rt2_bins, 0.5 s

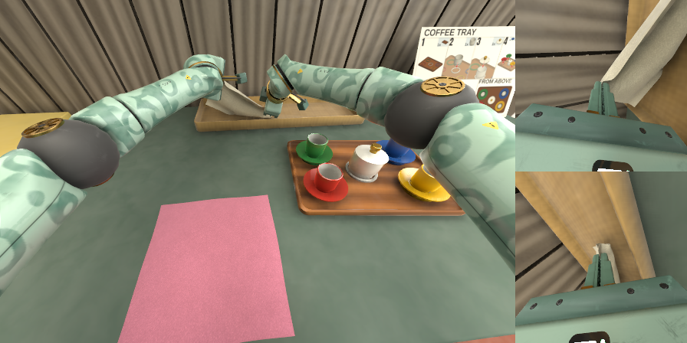R 866 -109 51, 69 5 -72, -70 27 -66, 2. L 920 57 137, 94 -8 -33, -30 25 -92, 2. Base. Head -6 46. Camera 273 -8 342, 69 -7 -72, -10 -100 0

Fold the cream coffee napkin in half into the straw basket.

0 127 128 127 129 132 129 247 128 128 127 129 129 127 247 128 128 128 128 128
